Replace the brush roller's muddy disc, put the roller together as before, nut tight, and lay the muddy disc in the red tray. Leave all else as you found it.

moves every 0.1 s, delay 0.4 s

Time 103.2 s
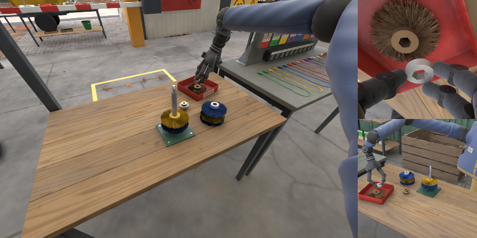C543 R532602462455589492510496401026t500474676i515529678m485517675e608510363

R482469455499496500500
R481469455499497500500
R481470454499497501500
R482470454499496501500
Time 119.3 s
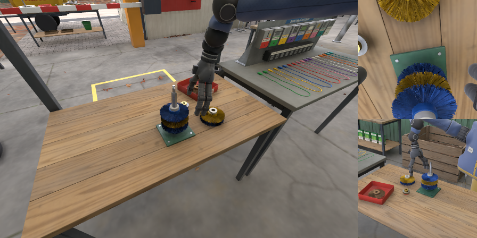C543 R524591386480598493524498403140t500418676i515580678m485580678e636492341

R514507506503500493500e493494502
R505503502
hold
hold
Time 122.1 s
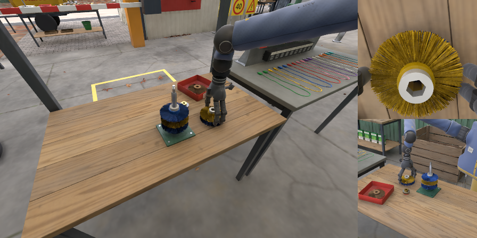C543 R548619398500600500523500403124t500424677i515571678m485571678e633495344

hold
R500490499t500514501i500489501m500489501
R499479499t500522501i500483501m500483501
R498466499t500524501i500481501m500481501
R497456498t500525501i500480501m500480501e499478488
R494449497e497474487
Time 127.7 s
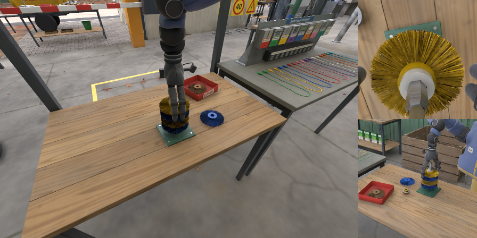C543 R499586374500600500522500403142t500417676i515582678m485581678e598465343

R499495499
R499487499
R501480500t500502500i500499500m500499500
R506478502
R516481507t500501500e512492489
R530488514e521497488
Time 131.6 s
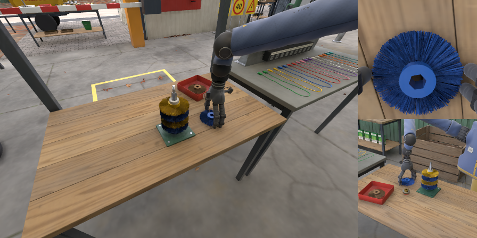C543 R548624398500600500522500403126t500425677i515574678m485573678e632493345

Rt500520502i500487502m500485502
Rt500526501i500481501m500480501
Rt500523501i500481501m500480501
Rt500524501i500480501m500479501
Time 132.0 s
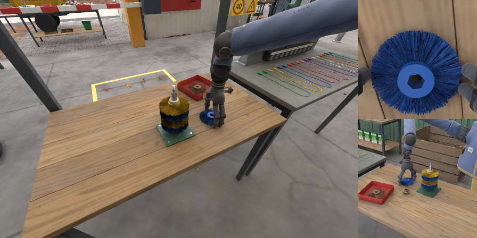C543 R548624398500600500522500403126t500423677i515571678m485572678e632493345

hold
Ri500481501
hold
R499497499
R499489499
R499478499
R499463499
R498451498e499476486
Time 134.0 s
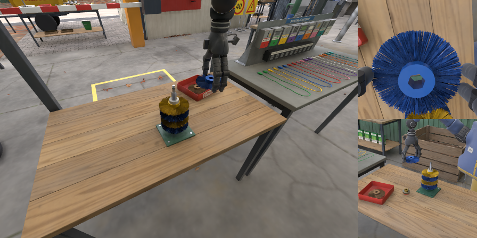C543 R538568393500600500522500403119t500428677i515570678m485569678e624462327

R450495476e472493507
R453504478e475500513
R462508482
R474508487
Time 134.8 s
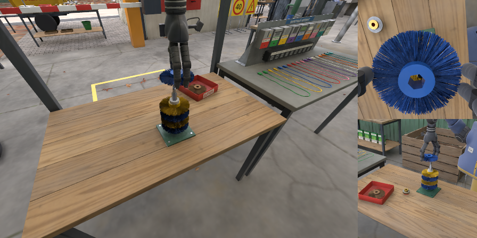C543 R501554376501600500522500403119t500428677i515570678m485569678e598446325

R499505498
R500512497500501500500
R500517497
R499519497
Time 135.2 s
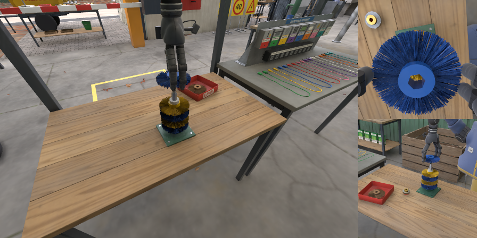C543 R499555375500600500522500403119t500428677i515570678m485569678e597447326

R499520498e500509510
R499521499e500509510
R499522499e500511511
R499521499
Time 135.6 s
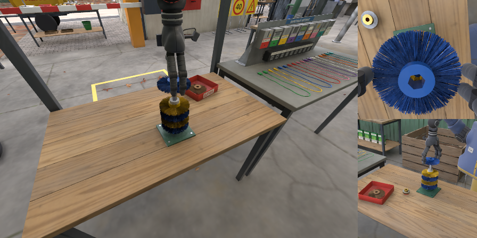C543 R499561374500600500522500402119t500428677i515570678m485569678e598449329

R499518499
R499513499
R499506499
R499501499
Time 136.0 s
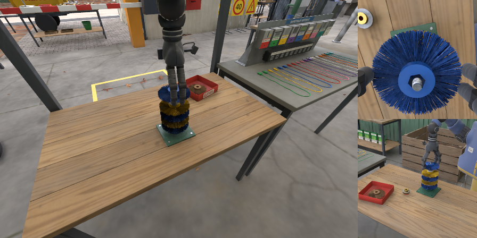C543 R499570374500600500522500402119t500428677i515570678m485569678e597453333

hold
hold
Rt500512501i500490501m500490501
Rt500499500i500499500m500500501
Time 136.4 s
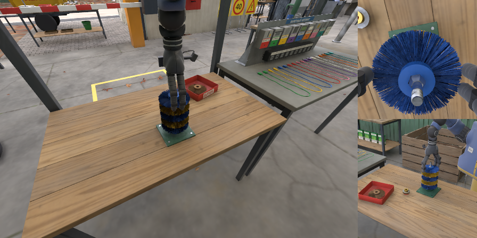C543 R499576374500600500522500402119t500428677i515570678m485570678e597456336

Rt500499500i500501500m500501500
Rt500498500i500503500m500502500
Rt500497500i500504500m500503500
Rt500492500i500508500m500508500
Rt500492500i500508500m500509500
Rt500495500
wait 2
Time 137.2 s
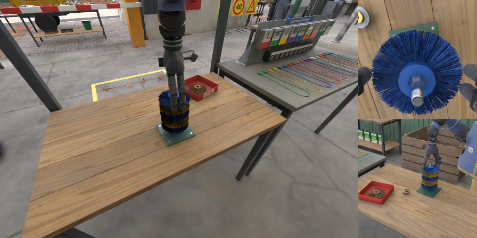C543 R499576374500600500522500402128t500423677i515574678m485574678e597457336

hold
hold
hold
hold
R499494499
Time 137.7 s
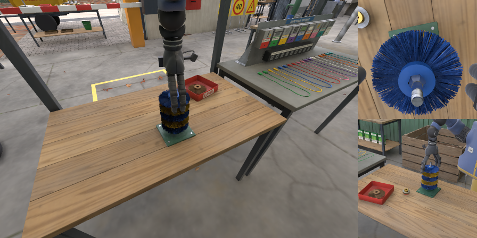C543 R499576374500600500522500402142t500416677i515581678m485582678e597457336

R499484499
R499470500t500510500i500492500m500492500
R500456501t500514500i500488500m500488500e499481480
R500447504i500489500m500489500e497477476
R502443509t500506500i500489500m500489500e494477477
R503451516t500503500i500488500m500489500e491482482
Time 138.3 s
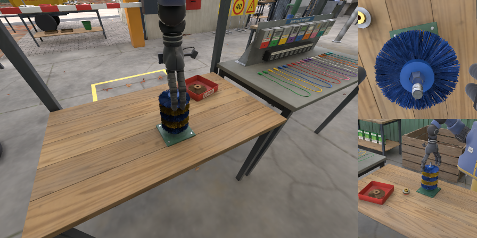C543 R499572374500600500522500402142t500417677i515581678m485581678e598455334

R505465522t500504500i500488500m500489500
R506483528t500506500i500488500m500489500
R508499533t500508500i500488500m500488500
R509517537t500509500i500488500m500488500
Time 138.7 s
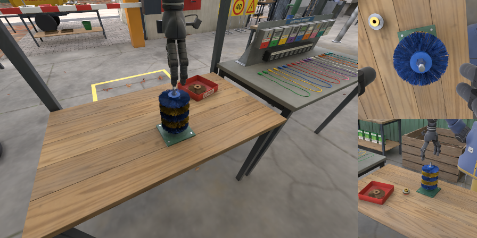C543 R500549378499600500522500402113t500431677i515566678m485566678e597446325

R510531539501499499500t500509500i500490500m500488500
R510541537t500509500i500495500m500495500e496521526
R509547533t500509500i500497500m500496500e498524527
R508550528t500511500i500498500e500528528
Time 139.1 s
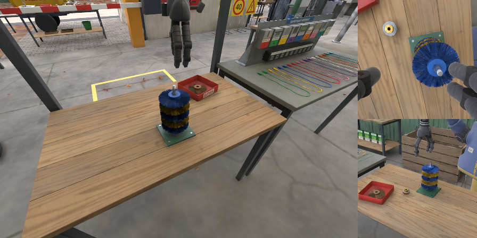C543 R503544391500600499522500402091t500438677i515551678m485552678e593443323

R506552525t500501500i500497500m500497500e501531528
R505554523t500503499i500495499m500494499e501532527
R505556520i500499500m500499500e500533527
R504556515t500506499i500498499m500498499e501533525
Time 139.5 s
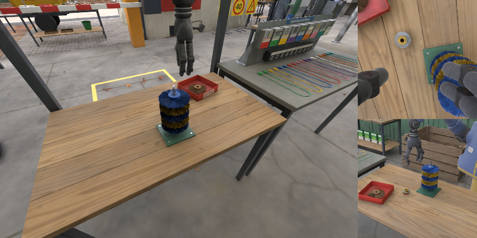C543 R507560405500600499523499403074t500448677i515544678m485544678e590452334

R502554510t500503500i500502500m500502500e501532523
R501547506m500502500e504532521
R500533502e509532519
R500519500e509526514
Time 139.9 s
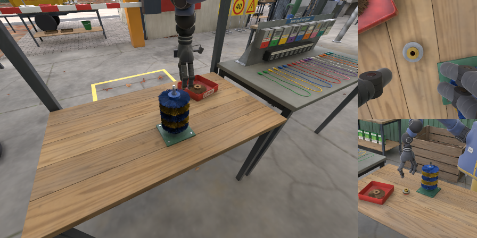C543 R511587417501600499522499403064t500454676i515541678m485540678e590465345

hold
hold
R498498498
hold
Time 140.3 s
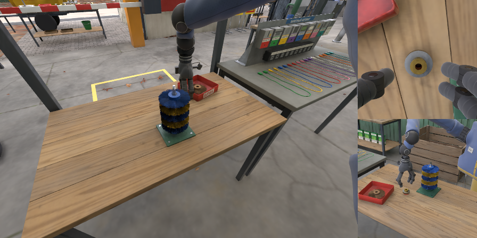C543 R511605419500600500522500403063t500456676i515542678m485542678e591478354

hold
R498506499
R498513499
R498521499
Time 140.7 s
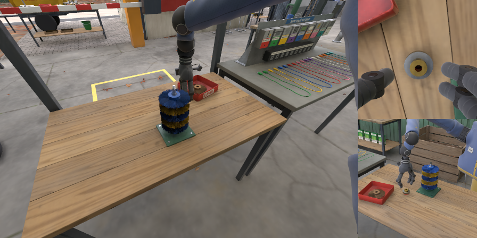C543 R511606420500600500522500403063t500456676i515542678m485542678e592480355

R499523499
R499520499
R499514499
R499510499
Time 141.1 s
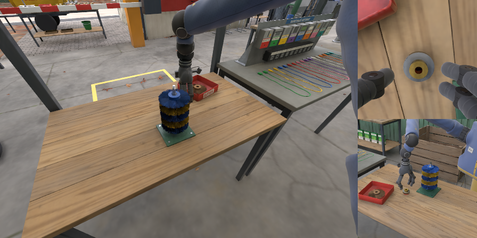C543 R511610420500600500522500403063t500456676i515542678m485542678e592482356

R500509498
R500505499
hold
hold
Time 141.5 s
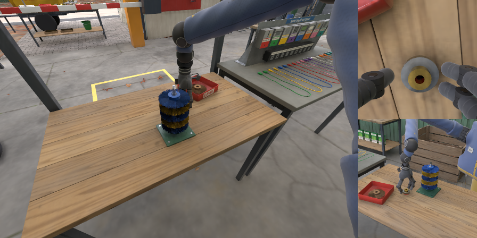C543 R511618420500600500522500403063t500456676i515542678m485542678e592488359

R499499499t500504500i500496500m500496500
R499499499t500505500m500495500
Ri500495500
Rt500505500i500496500m500495500
Rt500505500i500495500m500495500
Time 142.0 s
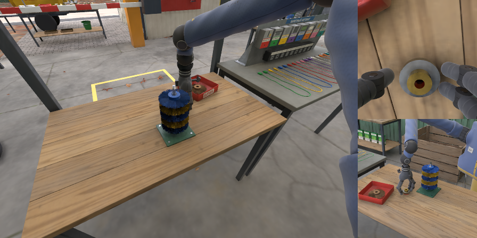C543 R511621420500600500522500403063t500456676i515542678m485542678e592490360

Ri500496500m500501500
Rt500499500i500500501
Rt500503500i500498500m500497500
Rt500507499i500495499m500493499
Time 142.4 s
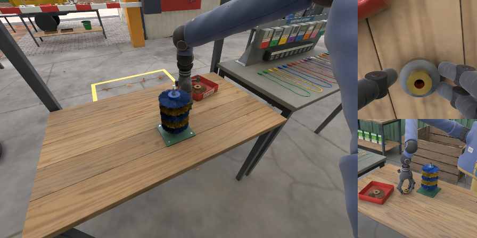C543 R511621420500600500522500403053t500462676i515537678m485537678e592490360

Rt500510498i500492498m500491499
hold
Rt500510497i500492498m500491498
hold
Rt500510498
hold
R499497499
R499490499
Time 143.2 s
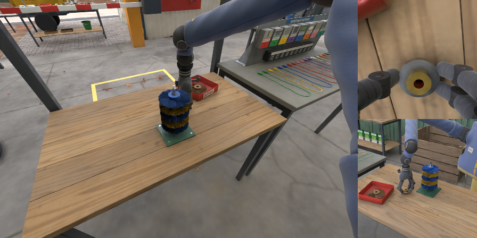C543 R511621420500600500522500403047t500465676i515535678m485535678e592490360

R499481499
R499468498e499484492
R498457497e499477488
R497449495e499475486
R496446493e499474484
R495445490e498473483
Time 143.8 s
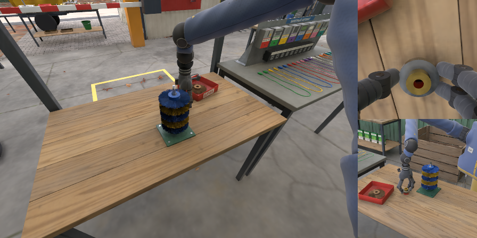C543 R511617419500600500522500403047t500465677i515535678m485535678e592488359

R494447487e497474483
R492448483e497474483
R490450480e497475482
R489451475e497476481
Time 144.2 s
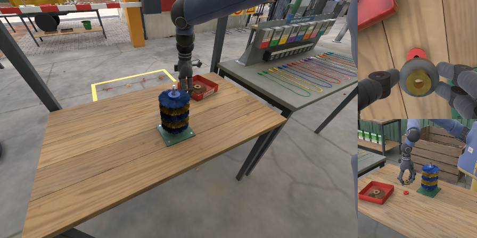C543 R510597418500600501522501403047t500465677i515535678m485535678e593476352

R487455471e498478481
R486459467e498480482
R484464463e499481483
R482469458e498482483
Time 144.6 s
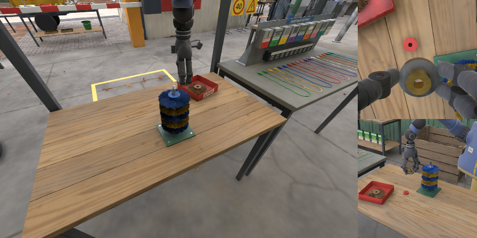C543 R507575411500600501522501403047t500465677i515535678m485535678e592464343

R480476455e495476477
R480485453e495479479
R480493455e499489489
R486503468e502500499
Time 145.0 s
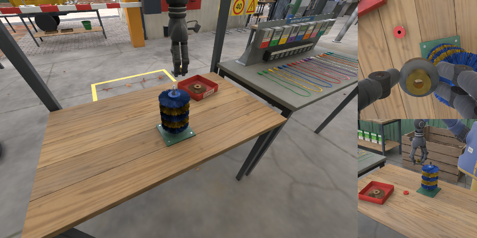C543 R502557397500600501523501403047t500465677i515535678m485535678e592454335

R492508481e502505504
R496506491e502505505
Re502503503
hold
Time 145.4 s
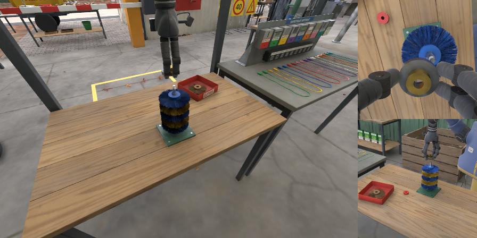C543 R495551380501600501522501403047t500465677i515535678m485535678e591445326

hold
hold
R505502501
R512507502
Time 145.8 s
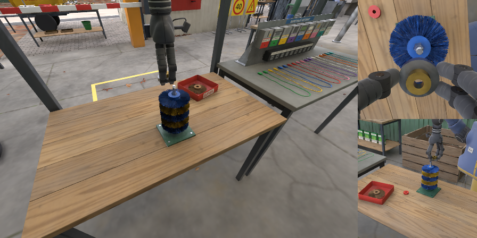C543 R492553373500600501522501403047t500465677i515535678m485535678e591446327

R517512503
R516516503
R509515502
R502511500e503505505
R499509499e500504504
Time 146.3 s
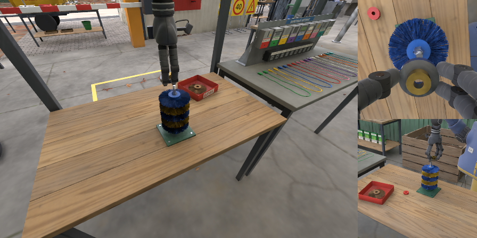C543 R495555373500600500523500403047t500465677i515535678m485535678e594447328

R498507498e501505505
R499504498e501504504
Re501502502
hold
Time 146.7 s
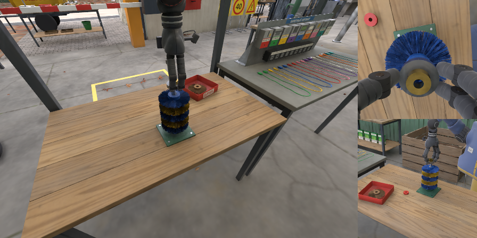C543 R499562375500600500522500403047t500465677i515535678m485535678e597451330

hold
R498504499
R498510500
R499513500
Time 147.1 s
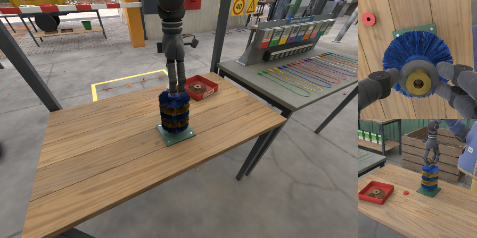C543 R499565374500600500522500403047t500465677i515535678m485535678e597452331

R499511499
R499506498
hold
hold
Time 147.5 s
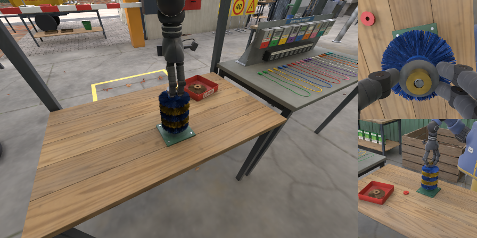C543 R499567375500600500522500403047t500465677i515535678m485535678e597453332

hold
R499499499t500505499i500497500m500496500
Rt500499500i500499500m500499500
Rt500498500i500501500m500501500
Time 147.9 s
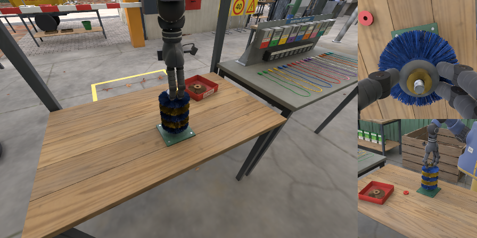C543 R499571375500600500523500403048t500465677i515535678m485536678e597455334

Rt500497500i500503500m500503500
Rt500497500i500504500m500504500
Rt500493500i500507500m500506500
R499499499i500505500m500504500
Rt500496500
Rm500501500
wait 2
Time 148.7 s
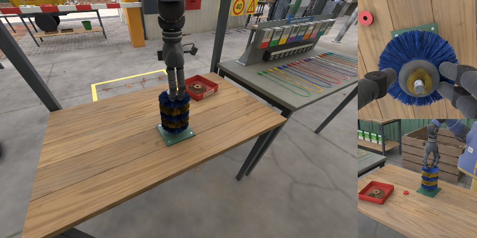C543 R499571375500600500523500403060t500458677i515541678m485541678e597455334

hold
R499494499
R499485499e501493493
R499476500e500489489
R500468501e500487487
R502467508t500501500i500499500m500499500e499488488
R504470520t500505500i500497500m500497500e496491492
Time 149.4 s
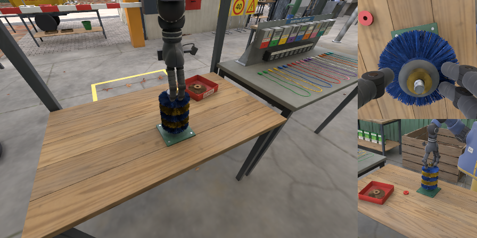C543 R499570375500600500523500403063t500456677i515542678m485542678e597454334

R508479533t500503500e492496498
R511489543t500503500m500497500e490501504
R512501548t500507498i500494499m500493499e489507512
R512515549t500503500i500498500m500498500e489513518
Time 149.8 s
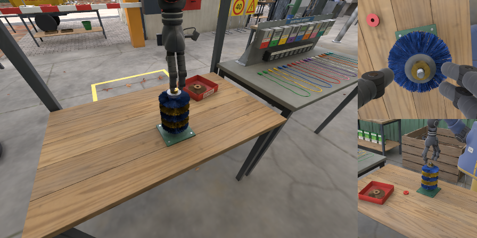C543 R499558377500600500523500403063t500456677i515542678m485542678e597449328

R512528546t500506499i500495499m500496499e491519523
R510538539t500497501i500501501m500502501e495524526
R508546531m500502500e498528527
R506551524e500530526
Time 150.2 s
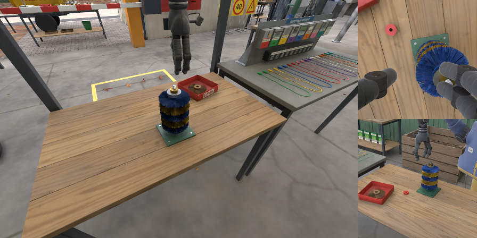C543 R504553394500600499523499403054t500461676i515539678m485538678e593448329

R504554518t500499500e501531525
R503556512e502532525
R502556508e503533524
R501554504e502532521
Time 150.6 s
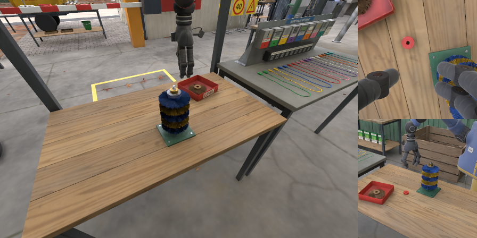C543 R509569412500600499522499403052t500462676i515537678m485537678e589458339

R500545501e502527517
R499531500e504524514
R499517499e506520511
R499507498
